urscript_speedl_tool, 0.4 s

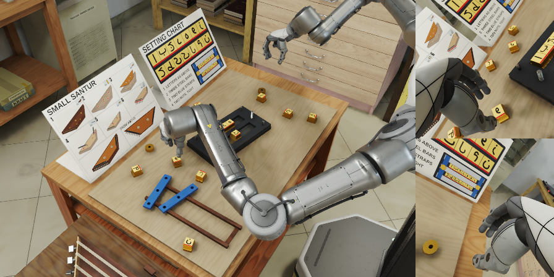R 264 881 1370, 0 100 0, -68 0 73, 40, tips 14 23 134, 26 79 135, 7 79 135, -11 43 71. L -107 929 913, 1 100 -1, 39 -1 -92, 40, tips 14 -22 134, 25 -79 135, 7 -79 136, -11 -43 71. Base. Camera 1843, 0 70 72, 100 0 0

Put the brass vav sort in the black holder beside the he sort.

speedl(in_tool([-0.007, 0.002, -0.002, 0.00, 0.00, 0.00]), a=5) # right
rq_move(155) # right
set_thumb([0.000, 0.000, 0.000]) # right
set_index([0.000, 0.000, 0.000]) # right
set_middle([0.000, 0.000, 0.000]) # right
set_ring([0.000, 0.000, 0.000]) # right
speedl(in_tool([-0.002, -0.008, 0.042, 0.00, 0.01, 0.01]), a=5) # left
rq_move(156) # left
set_thumb([0.000, 0.000, 0.000]) # left
set_index([0.000, 0.000, 0.000]) # left
set_middle([0.000, 0.000, 0.000]) # left
set_ring([0.000, 0.000, 0.000]) # left
set_base([0.000, 0.000, 0.000])
